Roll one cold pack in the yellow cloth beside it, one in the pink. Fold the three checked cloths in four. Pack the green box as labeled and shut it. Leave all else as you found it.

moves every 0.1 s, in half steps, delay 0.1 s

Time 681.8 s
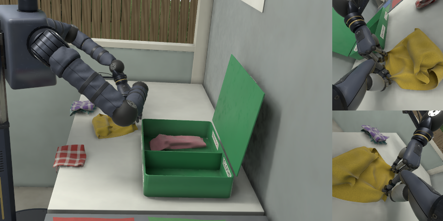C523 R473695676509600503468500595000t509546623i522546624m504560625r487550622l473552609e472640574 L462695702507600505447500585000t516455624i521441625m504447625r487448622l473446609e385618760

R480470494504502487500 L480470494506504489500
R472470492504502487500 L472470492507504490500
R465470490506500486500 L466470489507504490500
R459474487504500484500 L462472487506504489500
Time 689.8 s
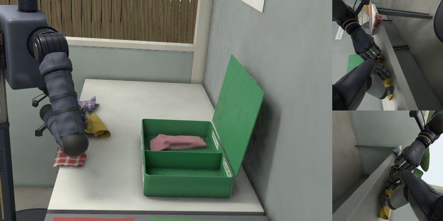C523 R420700656574563523470500595030t515525624i521569625m504569625r487569622l472571609e433662553 L409700688570566527464500593029t515475624i521431626m504431625r487431622l473429609e325634757

R507490487497500508500 L500490497496492507500
R508492492 L500494497497494506500
hold
hold
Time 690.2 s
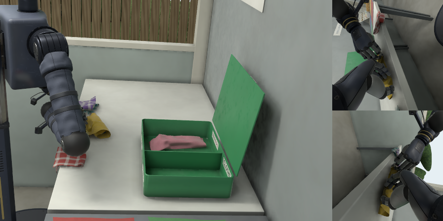C523 R420699654571567522470500595030t515525624i521569625m504569625r487569622l472571609e434660551 L408699688566570529460500592029t515475624i521431626m504431625r487431622l473429609e325634758

R500500500
hold
R503500497499500501500t500499500i500501500r500502500l500501500e510496501 L501498501t500505500i500496500m500495500r500495500l500495500
R511492492497500506500 L503490500499496504500t500513500i500487500m500487500r500487500l500487500
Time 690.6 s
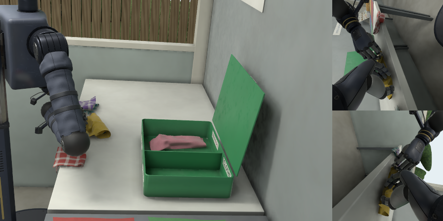C523 R420699654571567522470500595030t515525624i521569625m504569625r487569622l472571609e434660551 L408699688566570529460500591029t515475624i521431626m504431625r487431622l473429609e325634758

R521482487499500510500 L503482497497490508500t500521501i500480500m500480501r500479500l500479499
R528478486497500511500 L501480496496486510500t500523500i500478499m500478500r500481500l500479497
R533480484496500513500 L503482497493484510500i500485500m500484500r500485500
R537482489496502513500 L510484499490480510500
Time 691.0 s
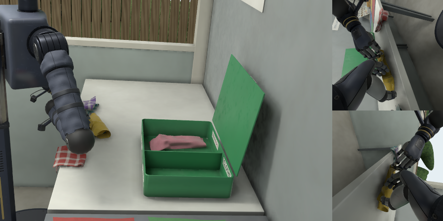C523 R424696651567572521470500595031t515524624i521570625m504569625r487571622l473572609e439656549 L408696688560573531454500589067t515494625i521412626m504412626r487411622l472408608e327634758

R537486491496504516500 L516486499489474511500i500498500
R540488494496504516500 L521486499487470513500
R542488494496504516500 L525488497486470514500
R545488494496504516500 L530488499486470514500e541528490
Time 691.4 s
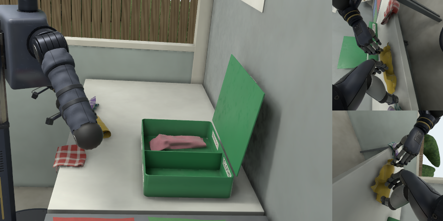C523 R432693649559579517472500596031t515524624i521570625m504569625r487571622l473572609e447649547 L410693688548581535439503579083t515502624i521404625m504404625r487404622l473405607e330639756

R549486496496502516500 L533490499487470513500
R551486497496502516500 L534490500487470513500
R551488497496504516500 L533490499486470514500
R549488496496504516500 L533490499487472513500
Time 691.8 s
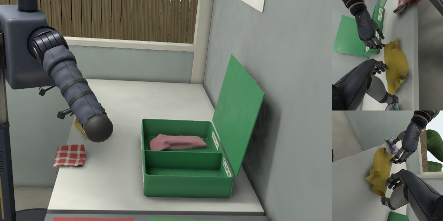C523 R441691648550586514474500596031t515524624i521570625m504569625r487571622l473572609e455640545 L416691687532588535423503563083t515503624i521404625m504404625r487404622l473405607e339645754

R549486496496504516500 L531492497487472513500
R549482496496504516500 L527494499487470510500
R547482496497506517500 L523494497486468506500
R547480496497506517500 L518494496486468503500
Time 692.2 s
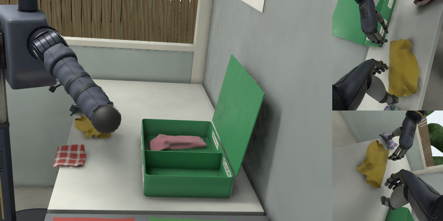C523 R452688647540591509477500597031t515524624i521570625m504569625r487571622l473572609e461632543 L422690687516594531411501545083t515503624i521404625m504404625r487404622l473405607e347651749

R545478494499506516500 L517494494487468501500
R547476496499508516500 L520494494486468500500
R547476496497508517500 L520494491486468500500
R547474496497506517500 L517496492486468500500e518524470
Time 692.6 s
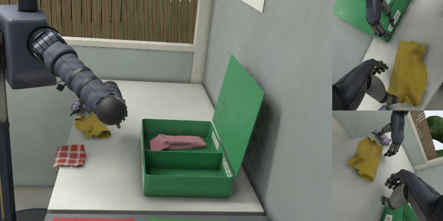C523 R461683646529595506482499598031t515524624i521570625m504569625r487571622l473572609e464623542 L426689686508597523403503522083t515503624i521404625m504404625r487404622l473405607e350657743

R547472496497506517500 L517496492487468501500e520522469
R547470496499506516500 L517496492489468500500
R547470496499508516500 L517496489487468499500
R547470496497508517500 L516496487486468500500
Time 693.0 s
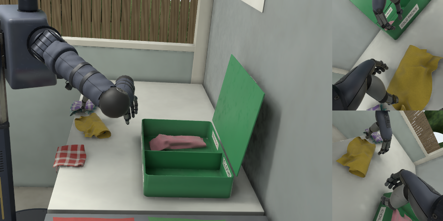C523 R471678645517598503486499599031t515524624i521570625m504569625r487571622l473572609e467617541 L430688683503599515400503498083t515503624i521404625m504404625r487404622l473405607e353662736

R545468497497506517500 L514496489487468501500
R544468499497506514500 L511498489487470501500
R540470497499506513500 L511500489489474500500
R531476497499504510500 L507500490492478500500
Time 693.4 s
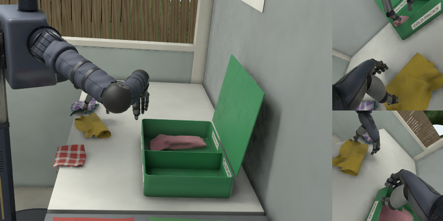C523 R480671644506600501491500600031t515524624i521570625m504569625r487571622l473572609e469613542 L432687681500600505403501475083t515503624i521404625m504404625r487404622l473405607e356667727

R523482497499504507500e507488504 L504498493494484500500
R511490500499502504500
hold
L500500500500500500500
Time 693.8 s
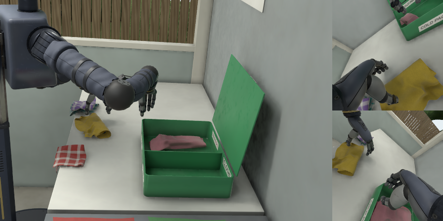C523 R485667644500600500494500600031t515524624i521570625m504569625r487571622l473572609e470611543 L434687679500600500407500463083t515503624i521404625m504404625r487404622l473405607e357669723

L500500500
hold
hold
L499506496500498500500t500497500i500501500r500504499l499502501
L499512490500496500500t500492501i500504501m500502500
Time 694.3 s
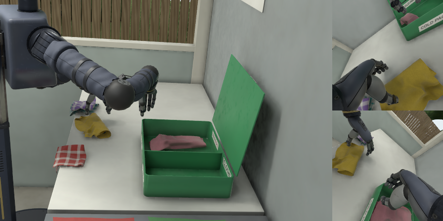C523 R485667644500600500494500600031t515524624i521570625m504569625r487571622l473572609e470612543 L434687679500600500407500463083t515503624i521404625m504404625r487404622l473405607e357669723

L497520483500494500500t500496500i500504500m500503500r500501500
L497524480500494500500t500495501i500503500m500502500r500501500e497506486
L497526483500494500500t500488500i500506500m500503500e496504490
L497526492500494500500t500498500i500501500m500501500e493504493
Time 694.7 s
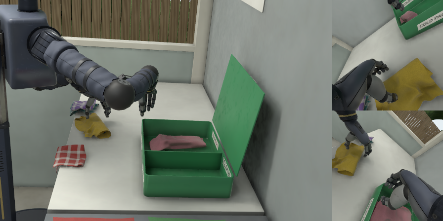C523 R485667644500600500494500600031t515524624i521570625m504569625r487571622l473572609e470612543 L433691676500600500408500460075t515497625i521408626m504406625r487407622l472407608e356670720

L499526499t500492500i500504500m500503500
L500524500t500508500i500498500m500501500
L500522500m500501500
L500520500t500507499
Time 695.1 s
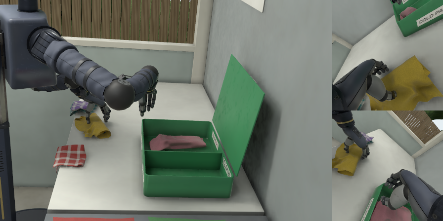C523 R485667644500600500494500600031t515524624i521570625m504569625r487571622l473572609e470612543 L433697675500600500409500457065t515490625i521412626m504408625r487408621l472407608e355671719

L500514500
L500512500
L500510500
L500508500
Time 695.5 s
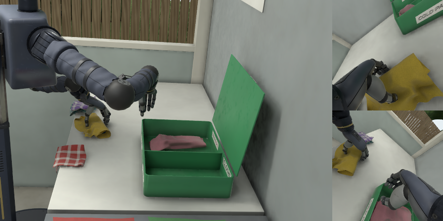C523 R485667644500600500494500600031t515524624i521570625m504569625r487571622l473572609e470612543 L433700675500600500409500457073t515497624i521409626m504408625r487408621l472407608e354671718

hold
hold
L499502501t500500501
hold
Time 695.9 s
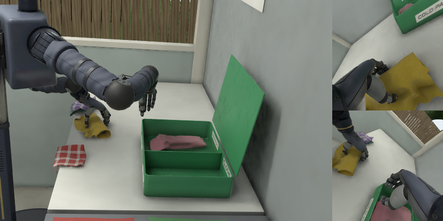C523 R485667644500600500494500600031t515524624i521570625m504569625r487571622l473572609e470612543 L433701675500600500409500458074t515498624i521409626m504408625r487408621l472407608e353671718

hold
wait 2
Lt500498500i500502500m500504500r500505500l500504501
Lt500491500i500510500m500512500r500513500l501512501
Li500510500m500512500
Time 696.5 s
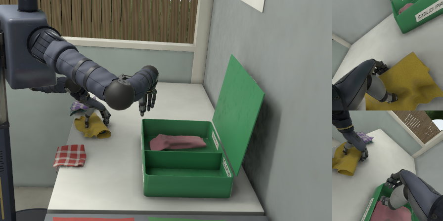C523 R485667644500600500494500600031t515524624i521570625m504569625r487571622l473572609e470612543 L433701675500600500409500457072t515497625i521410626m504410625r487411621l472409609e353671719

Lt500491500i500510500m500512500r500512500l500513500
Lt500491500i500511500m500512500r500511500l499506500
Lt500491500i500511500m500505500r500505500l500506500
Lt500496500i500506500m500506500r500505500l500505500
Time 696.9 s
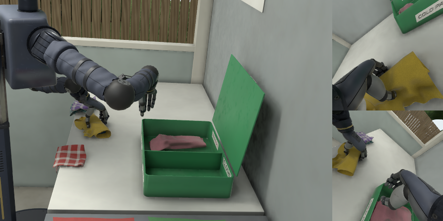C523 R485667644500600500494500600031t515524624i521570625m504569625r487571622l473572609e470612543 L433701675500600500409500458052t515491625i521424626m504424626r487425622l472423609e353671719

Lt500498499i500503499m500502499r500506500l500506500
Lt501489499i500508498m500505499
Lt501479497i500512497m500507498r500506500l500503500
Lt501475497i500513497m500508498l500502500
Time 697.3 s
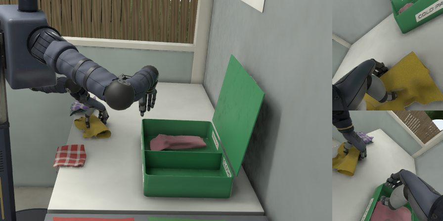C523 R485667644500600500494500600031t515524624i521570625m504569625r487571622l473572609e470612543 L433701675500600500409500458050t515492624i521427625m504427625r487428622l472429609e353671719

Lt501475497r500505499l500502500
Li499514497m501508498r501505499l500502500
Ll500502500
hold
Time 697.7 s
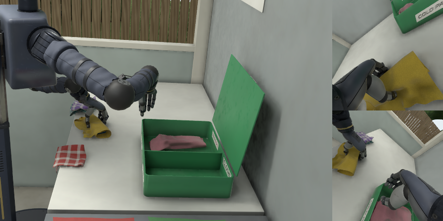C523 R485667644500600500494500600031t515524624i521570625m504569625r487571622l473572609e470612543 L433701675500600500409500458049t516491624i521427625m504427625r487430622l472431609e353671719

Lm500508498
Lr500504499
hold
Lt501474496l500501500
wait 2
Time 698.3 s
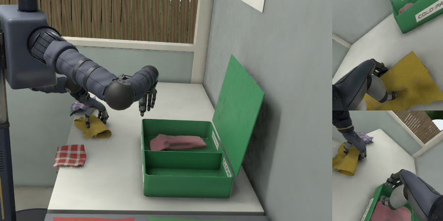C523 R485667644500600500494500600031t515524624i521570625m504569625r487571622l473572609e470612543 L433701675500600500409500458049t516492624i521427625m504428625r487430622l472432609e353671719

hold
Ll500501500
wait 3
L499498499
L499496499
L501490499
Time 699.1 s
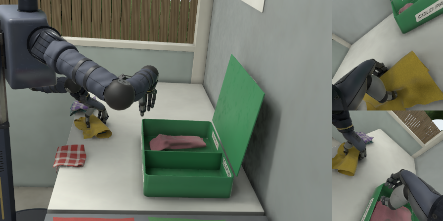C523 R485667644500600500494500600031t515524624i521570625m504569625r487571622l473572609e470612543 L433701675499600500409500458049t517492624i521427625m504428625r487430622l472432609e353671719

L500486500
L500480500
L501476501500500497500
L504470504501504493500
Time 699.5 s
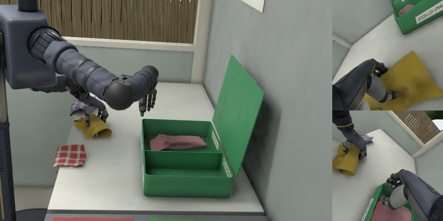C523 R485667644500600500494500600031t515524624i521570625m504569625r487571622l473572609e470612543 L433699675500600500409500458049t517492624i521427625m504428625r487430622l472432609e354671718

L507464510504510487500
L513458516506512486500e509488531
L520456520506512486500i500514497e513484535
L524456524506514486500
